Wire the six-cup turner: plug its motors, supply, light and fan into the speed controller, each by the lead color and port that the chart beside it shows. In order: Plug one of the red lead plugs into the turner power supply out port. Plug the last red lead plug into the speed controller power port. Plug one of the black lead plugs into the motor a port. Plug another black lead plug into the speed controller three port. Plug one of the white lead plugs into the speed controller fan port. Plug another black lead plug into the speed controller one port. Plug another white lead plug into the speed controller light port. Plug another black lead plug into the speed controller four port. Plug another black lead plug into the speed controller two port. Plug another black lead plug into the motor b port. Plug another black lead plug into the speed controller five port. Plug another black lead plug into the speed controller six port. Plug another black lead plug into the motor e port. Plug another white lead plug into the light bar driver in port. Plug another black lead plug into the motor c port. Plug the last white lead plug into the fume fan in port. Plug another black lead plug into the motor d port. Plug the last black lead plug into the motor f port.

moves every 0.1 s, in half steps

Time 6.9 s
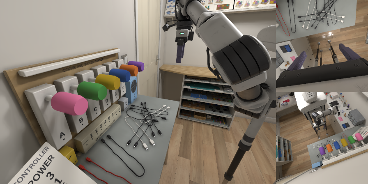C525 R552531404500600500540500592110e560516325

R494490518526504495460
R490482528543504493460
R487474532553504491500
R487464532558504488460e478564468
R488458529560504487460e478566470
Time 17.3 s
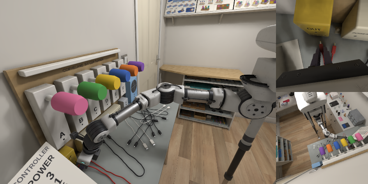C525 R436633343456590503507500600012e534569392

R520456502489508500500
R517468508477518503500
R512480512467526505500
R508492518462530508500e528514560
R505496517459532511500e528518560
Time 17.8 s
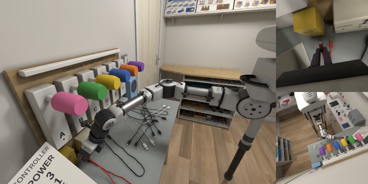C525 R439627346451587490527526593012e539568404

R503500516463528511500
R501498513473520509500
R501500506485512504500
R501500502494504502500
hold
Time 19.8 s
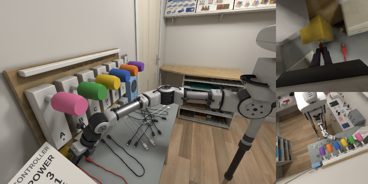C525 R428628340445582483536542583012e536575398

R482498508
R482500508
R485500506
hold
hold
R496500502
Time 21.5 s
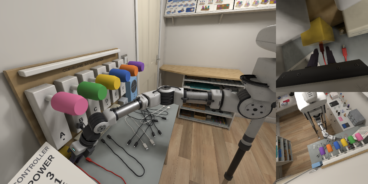C525 R426628341444581482536543583025e536575398

hold
hold
R508488503
R517478504503500501500e505480517
R535472505507502501500e510468528
R549474503513502501503e513464531
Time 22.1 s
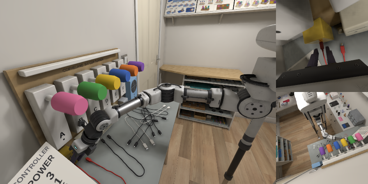C525 R429625341444581484536542583025e537571401

R560482507524504501500e514460527
R563490514535506500500e507450510
R553504523543508499500
R539514529545508498500
R522520525540508498500
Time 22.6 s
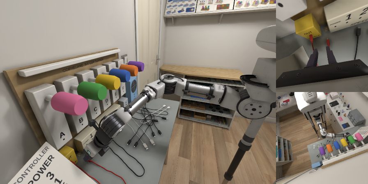C525 R444623346444581513541514590028e539561403

R512520517532508499500
R504514509
R502506504506502499500
hold
hold
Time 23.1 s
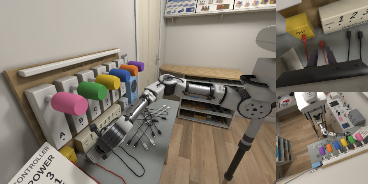C525 R446626349445579527544500590028e537561398

R493512503500500500497
R484524509500500500497
R478534514500502500500e493518488
R474536515e495516489
R477532512
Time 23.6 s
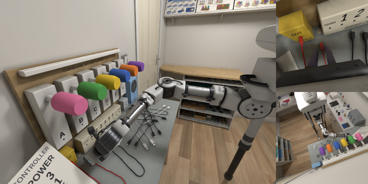C525 R441632351445579528545500589025e536564396

R481528510
R485518506
R489514505500500500500
hold
hold
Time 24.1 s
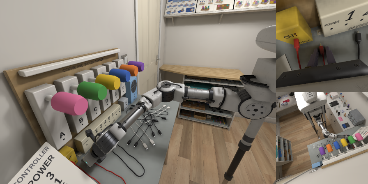C525 R438637353445579528545500589025e535568395

hold
R501500502500500500475
hold
R500500500
hold
hold
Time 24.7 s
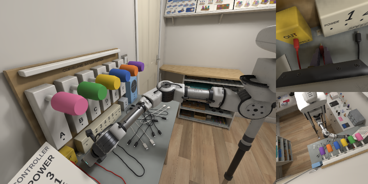C525 R438637353445579528545500589012e535568395

hold
hold
hold
R511486495
R521470489
R530454485
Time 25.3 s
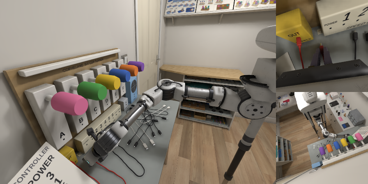C525 R440634352445579528545500589012e536566396

R534446483e507460512
R523448488500498500500e510460513
R506454498500496500500e505472507
R485470511499494498500e506488508
R470482517499492498500e502498504
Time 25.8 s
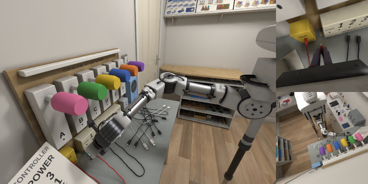C525 R444622350444579526542500591012e537558399

R478494514500494500500e501500502
hold
hold
hold
R502502510
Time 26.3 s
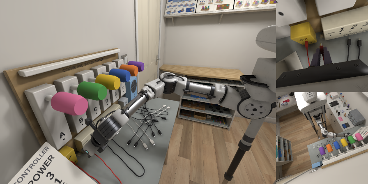C525 R441621352444579525540500592012e537558399

R503506523499500498500
R506508534
R506510539499500498500
R501516539499500498500
R496520532
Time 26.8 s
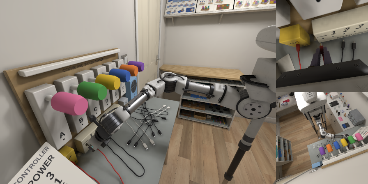C525 R442624361445580524540500592012e540560405

R492518523
R488516514
R484510509e498502494
R483504507
R485500506
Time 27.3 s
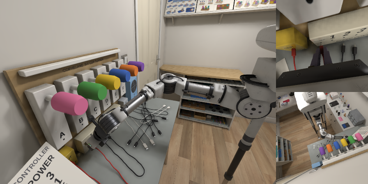C525 R438627364445580524540500592012e540561405

R485502506
R483500507
R482498508
R482498508
R482500508
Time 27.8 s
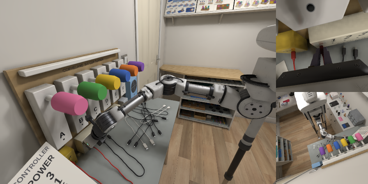C525 R436627365446581524540500592012e539563403

hold
hold
R496500502
R502500499
R503500497
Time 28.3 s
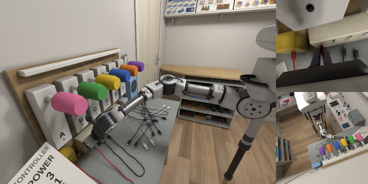C525 R436628366445580524540500592012e539563404

hold
hold
R502498499499500498513
R500498500
hold
hold
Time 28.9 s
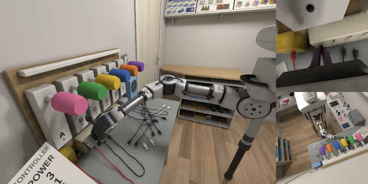C525 R436627365445580524540500592012e539563404

hold
hold
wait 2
R511488495
R523476492500502500503e509476511
R542466497501510502500e514464518
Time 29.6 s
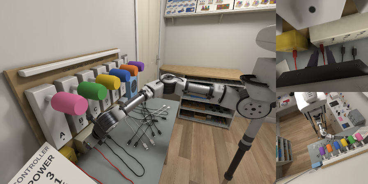C525 R438625365445580524540500591025e540561405

R560470507501518502500e517466523
R567488530501528502500e519476529
R564508549500536500500e519488529
R546524552500536500500
R528532540501530502500
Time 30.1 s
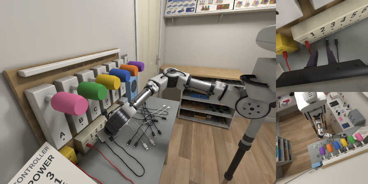C525 R453623373452579537562501579028e544556412

R512524523503518501500
hold
R500500500
hold
R499502503499500498494
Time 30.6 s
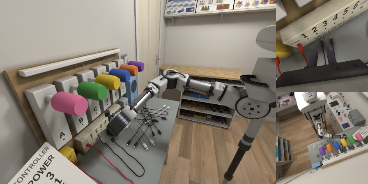C525 R455626375454578542568500574028e544558412

R492512508
R487522514500502500500
R482534519
R479536522
R480534519e497520497
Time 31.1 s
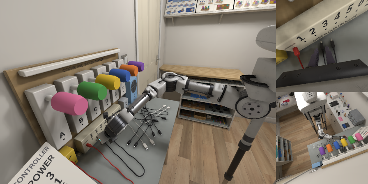C525 R451632379455579542569500573022e543562411

R483526516e496514495
R487518510500502500500e498506494
R492514508
R497508503
hold
